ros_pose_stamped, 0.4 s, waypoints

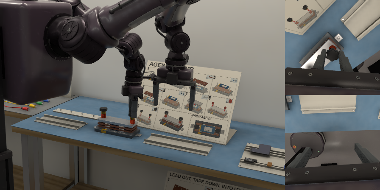R 410 -297 202, 0 0 -100, 31 -95 0, 110. L 500 -51 91, 0 0 -100, -57 -82 0, 32. Base. Camera -566 -924 549, 76 59 -27, 62 -78 4
right_pose: {position: {x: 0.4103, y: -0.2974, z: 0.2021}, orientation: {x: -0.987, y: -0.158, z: -0.001, w: 0.000}}
right_gripper: {position: 0.1100}
left_pose: {position: {x: 0.4998, y: -0.0513, z: 0.0912}, orientation: {x: -0.954, y: 0.300, z: 0.000, w: 0.001}}
left_gripper: {position: 0.0316}
base: {forward: 0.0000, left: 0.0000, turn_left: 0.000}

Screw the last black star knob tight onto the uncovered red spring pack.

right_pose: {position: {x: 0.4103, y: -0.2973, z: 0.2023}, orientation: {x: -0.987, y: -0.158, z: -0.001, w: 0.000}}
left_pose: {position: {x: 0.4994, y: -0.0507, z: 0.0920}, orientation: {x: -0.954, y: 0.301, z: 0.002, w: 0.002}}
left_gripper: {position: 0.0453}
base: {forward: -0.0001, left: 0.0000, turn_left: 0.000}
